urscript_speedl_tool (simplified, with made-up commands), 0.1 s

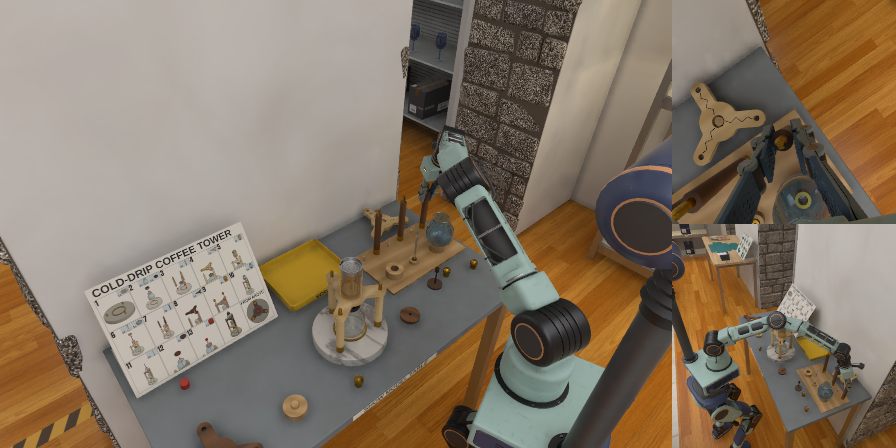R 301 938 1338, -10 94 32, 95 0 32, 21. Base. Camera 1846, 0 62 78, 100 1 0

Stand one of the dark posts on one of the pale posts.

speedl(in_tool([0.023, -0.001, -0.050, 0.00, 0.00, 0.00]), a=5)
rq_move(235)
set_base([0.000, 0.000, 0.00])
